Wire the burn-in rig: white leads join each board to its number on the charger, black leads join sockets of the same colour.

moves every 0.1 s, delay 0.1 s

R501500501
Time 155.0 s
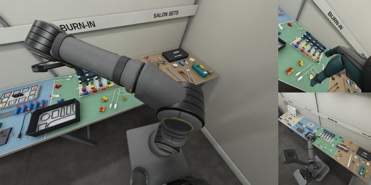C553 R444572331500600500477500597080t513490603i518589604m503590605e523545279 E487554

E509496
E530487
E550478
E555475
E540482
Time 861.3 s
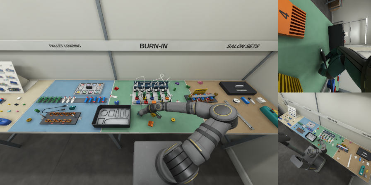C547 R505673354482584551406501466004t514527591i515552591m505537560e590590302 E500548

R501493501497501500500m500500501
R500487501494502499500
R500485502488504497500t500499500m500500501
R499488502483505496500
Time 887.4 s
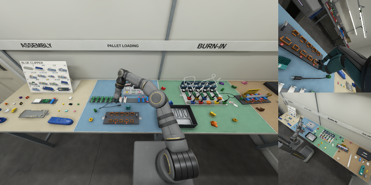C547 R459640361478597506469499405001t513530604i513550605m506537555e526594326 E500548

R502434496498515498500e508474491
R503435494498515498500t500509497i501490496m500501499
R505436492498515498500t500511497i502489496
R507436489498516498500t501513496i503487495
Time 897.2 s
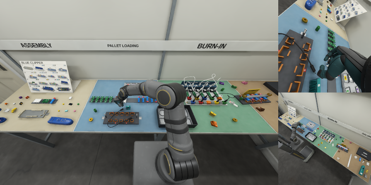C547 R462658361512599493415515550009t514524590i515555592m505537562e530565310 E500548

R507531496500502500500
R506530497
R504526497
R503519499
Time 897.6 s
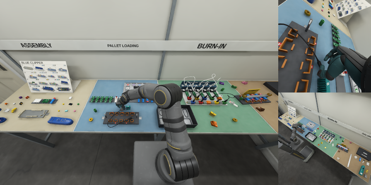C547 R464668360512599492416515552009t514524590i515555592m505537562e528568312 E500548

R501513500
R501507501
hold
R501500500
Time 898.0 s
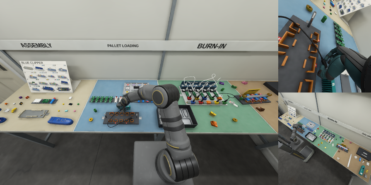C547 R464673360512599492416515552009t514524590i515555592m505537562e527571314 E500548

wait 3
Rt500502500i500497500
R501498500t500505500i500495500
Ri500495500
Ri501495500
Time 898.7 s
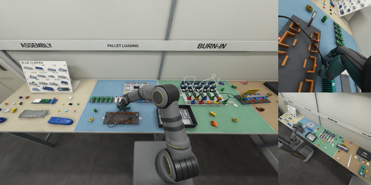C547 R464673360512599492416515552006t514526590i515552592m505537562e527571314 E500548

Ri501495500
Rt500500499i500497498
R500499500t501506496i501493495m500500498
Rt502512493i503489492m500500497
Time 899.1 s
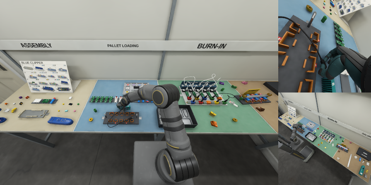C547 R464673360512599492416515552003t514527591i515548592m505537562e527570314 E500548

Rt502513493i503488493
R501497500t502515492i503486492m500500497
R501489500
R501478500500501500500m500500497
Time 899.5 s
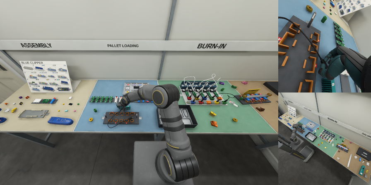C547 R464672360512599492416515552001t515528589i515547591m505537559e527570314 E500548

R503466499501505499500
R505457497502510498500
R507452494503515497500m500500498
R509451492503518496500
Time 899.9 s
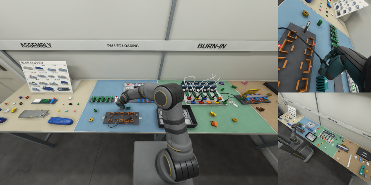C547 R465662359513599493419515556001t515529590i516547591m505537556e528564308 E500548

R511451491503521495500
R512452491503522495500m500500498
R513451491503522495500
R513452491503521495500
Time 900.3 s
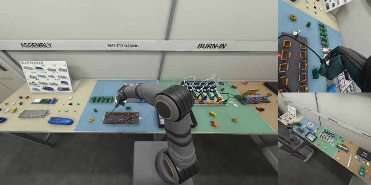C547 R468645356516598493436516575001t515529590i516547591m506537555e526554293 E500548

R513452491504521495500
R512452491504522495500
R510452493504522495500
R508453496503522495500
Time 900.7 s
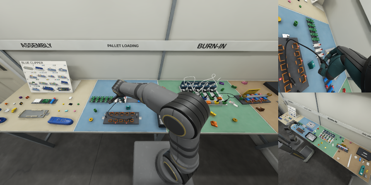C547 R473628353520598493458515590001t515529590i516547591m506537553e528549281 E500548

R505453498503522494500
R505453499503521494500
R507453496503521495500
R511453493503521495500
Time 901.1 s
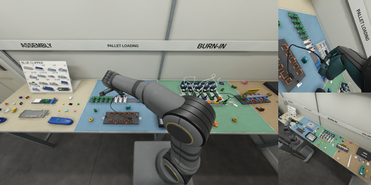C547 R475611351524597491485513598001t515529590i516547591m506537553e528549279 E500548

R515453488503522495500
R519453485503522495500
R522454483504522495500
R523454482503521494500
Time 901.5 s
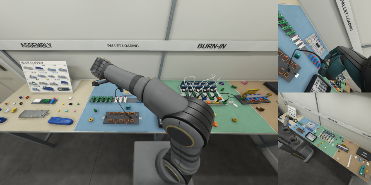C547 R480594347526596488512509599001t515529590i516547591m506537553e528549277 E500548

R522455483503521494500
R521456485503521495500
R517461488503518495500
R513468492502515496500
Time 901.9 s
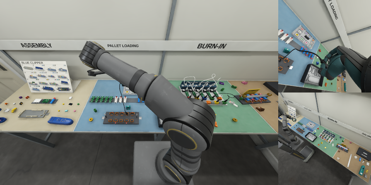C547 R487578341529595485538503593001t515529590i516547591m506537553e528548277 E500548

R507481495
R504492498500504499500
hold
hold
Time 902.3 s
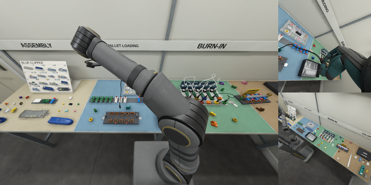C547 R490570338530594483550500587001t515529590i516547591m506537553e526549278 E500548

hold
hold
hold
hold
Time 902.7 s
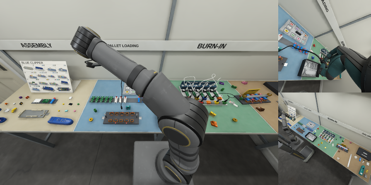C547 R490570338530594483550500587001t515529590i516547591m506537553e525549278 E500548

hold
hold
hold
hold
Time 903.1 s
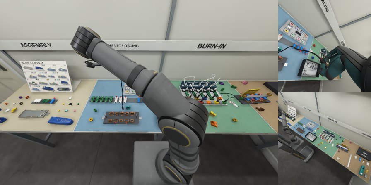C547 R490570338530594483550500587001t515529590i516547591m506537553e525549278 E500548

hold
hold
hold
hold
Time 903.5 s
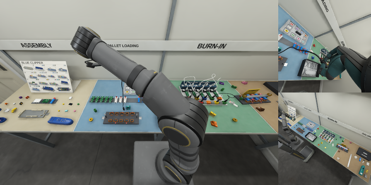C547 R490570338530594483550500587001t515529590i516547591m506537553e525549278 E500548

hold
hold
B500496500
B499490500
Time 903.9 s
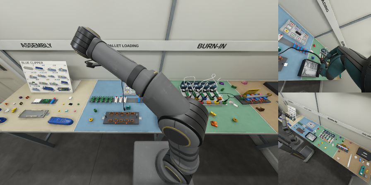C547 R490570338530594483550500587001t515529590i516547591m506537553e525549278 E500548

R503499501 B499483500
B498477500
B498471499
B498465499
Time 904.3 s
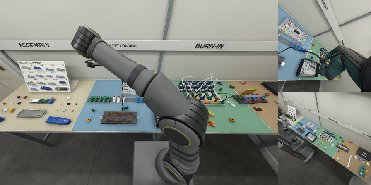C547 R491570338530594483550500587001t515529590i516547591m506537553e526549278 E500548

B497459499
B497453500
B496448499
B496443499
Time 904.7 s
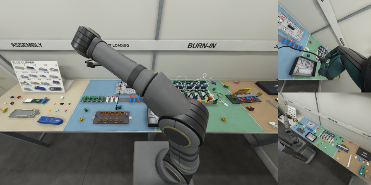C547 R491570339530594483550500587001t515529590i516547591m506537553e526549278 E500548

B496439499
B496435500
B495432499
B495429499
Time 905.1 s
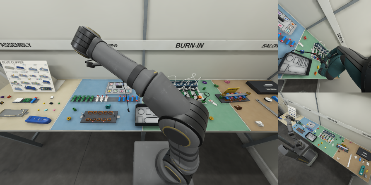C547 R490570338530594483550500587001t515529590i516547591m506537553e526549278 E500548

B495427499
B495425499
B495424499
B495423499
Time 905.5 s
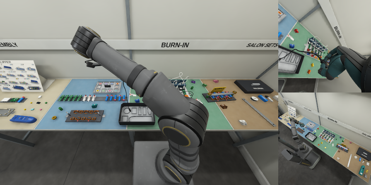C547 R490570338530594483550500587001t515529590i516547591m506537553e526549278 E500548

B495424499
B495424499
B495426499
B495428499
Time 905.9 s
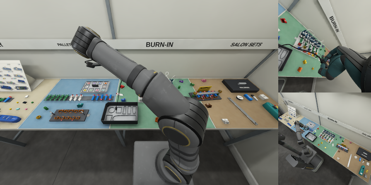C547 R490570338530594483550500587001t515529590i516547591m506537553e525549278 E500548

B495430499
B495433499
B495436499
B496441499
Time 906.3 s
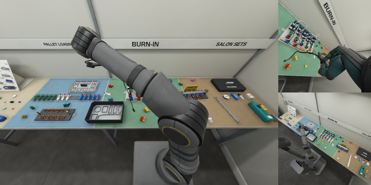C547 R490570338530594483550500587001t515529590i516547591m506537553e525549278 E500548

B497445499
B497450499
B497455499
B497461500
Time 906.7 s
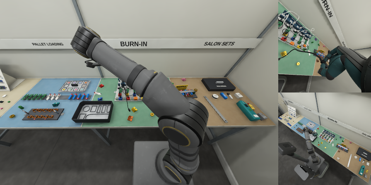C547 R490570338530594483550500587001t515529590i516547591m506537553e525549278 E500548

B498467500
B498473500
B498480499
B499487500
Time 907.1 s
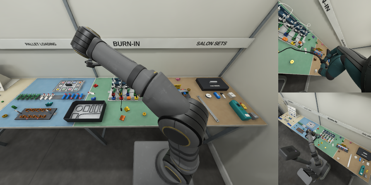C547 R490570338530594483550500587001t515529590i516547591m506537553e525549278 E500548

B500493500
hold
hold
hold
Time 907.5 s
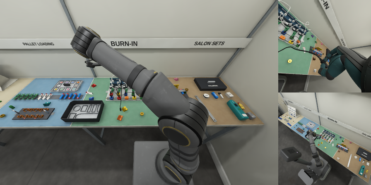C547 R490570338530594483550500587001t515529590i516547591m506537553e525549278 E500548

hold
hold
hold
hold
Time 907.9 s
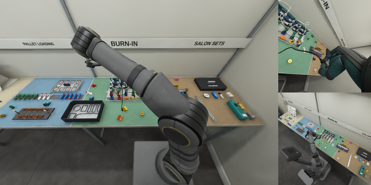C547 R490570338530594483550500587001t515529590i516547591m506537553e525549278 E500548

hold
hold
hold
hold
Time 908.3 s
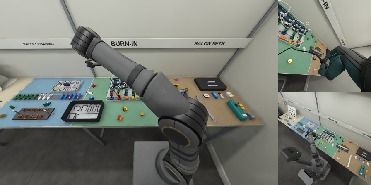C547 R490570338530594483550500587001t515529590i516547591m506537553e525549278 E500548

hold
hold
hold
hold
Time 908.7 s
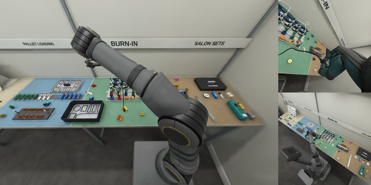C547 R490570338530594483550500587001t515529590i516547591m506537553e525549278 E500548

hold
hold
hold
hold
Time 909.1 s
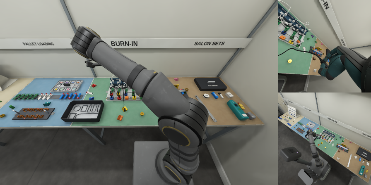C547 R490570338530594483550500587001t515529590i516547591m506537553e525549278 E500548

hold
hold
hold
hold
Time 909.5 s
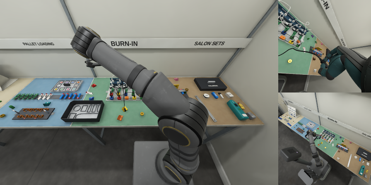C547 R490570338530594483550500587001t515529590i516547591m506537553e525549278 E500548

Rt502514494i503486491m500501499
hold
hold
hold
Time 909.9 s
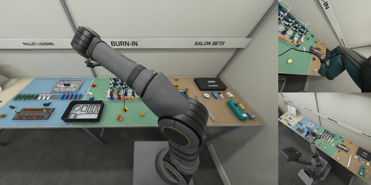C547 R490570338530594483550500587001t515529590i516547592m506538553e525549278 E500548

hold
hold
hold
hold
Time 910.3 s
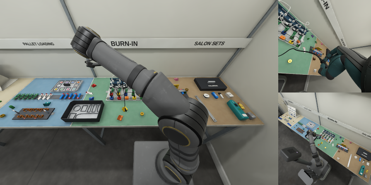C547 R490570338530594483550500587001t515529590i515547592m506538552e525549278 E500548

hold
hold
hold
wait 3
R510504498
